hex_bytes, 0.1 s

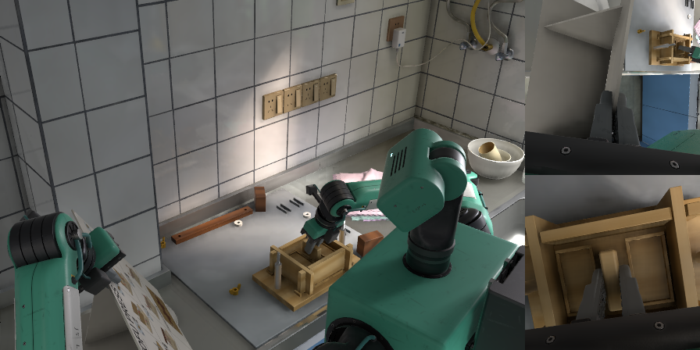R 147 948 1284, -24 93 27, 76 0 65, 16. L -245 618 744, 19 78 59, 76 -50 42, 3. Base. Camera 1048, 1 49 87, 100 -1 0

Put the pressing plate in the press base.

7D87FE851800800800FFF800800800800800800FF6800800800
